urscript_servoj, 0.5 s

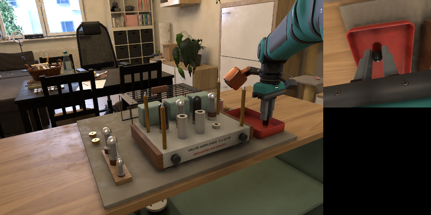R joints 61 10 97 0 73 -45, 396 -605 73, 0 0 -100, 28 96 0, 19. Camera 146 177 399, 65 -67 -35, -73 -68 -6
servoj([1.0661, 0.1806, 1.6878, 0.0055, 1.2704, -0.7801])
rq_move(211)

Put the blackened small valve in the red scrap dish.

servoj([1.0657, 0.1841, 1.7053, 0.0058, 1.2477, -0.7800])
rq_move(228)
